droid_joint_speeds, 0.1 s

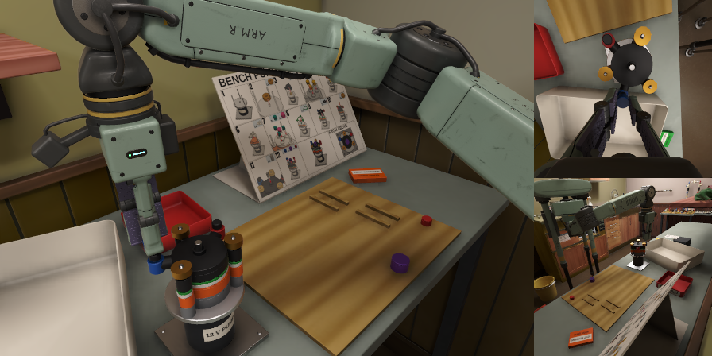R joints 4 105 -75 94 -73 103 -4, 581 359 976, 0 0 -100, -99 -13 0, 18. Torso joints 609. Base. Camera 200 349 1237, 83 -31 -47, -36 -93 -2

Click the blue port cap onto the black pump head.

[0.03, 0.09, -0.15, 0.04, 0.07, -0.17, -0.03, 0.91, -0.001, 0.000, 0.000, 0.00]
